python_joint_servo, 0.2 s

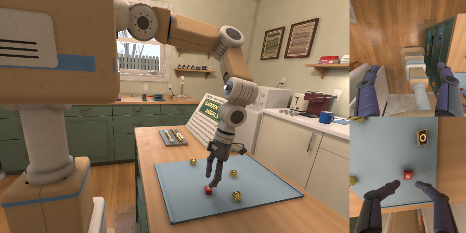R joints 12 87 -145 102 45 -2 -83, -118 -502 66, 4 16 -99, -97 26 0, 33, tips 0 -25 146, 0 25 146. L joints 122 1 -105 78 -84 35 -106, 400 89 401, 0 0 -100, 0 -100 0, 126, tips 0 75 146, 0 -74 147. Torso joints 694. Base. Camera -535 -234 416, 92 -28 -27, -28 -96 6
right.servo_j([0.205, 1.525, -2.529, 1.784, 0.793, -0.033, -1.449])
right.gripper.move(0.033)
right.move_thumb(0.000, -0.025, 0.146)
right.move_index(0.000, 0.025, 0.146)
left.servo_j([2.136, 0.025, -1.834, 1.359, -1.461, 0.603, -1.851])
left.gripper.move(0.126)
left.move_thumb(0.000, 0.075, 0.146)
left.move_index(0.000, -0.074, 0.147)
torso.move(0.694)
base.move(0.000, 0.000, 0.000)

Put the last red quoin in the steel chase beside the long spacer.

right.servo_j([0.123, 1.477, -2.449, 1.732, 0.800, -0.045, -1.412])
right.move_thumb(0.000, -0.024, 0.146)
left.servo_j([2.138, 0.024, -1.834, 1.357, -1.462, 0.604, -1.852])
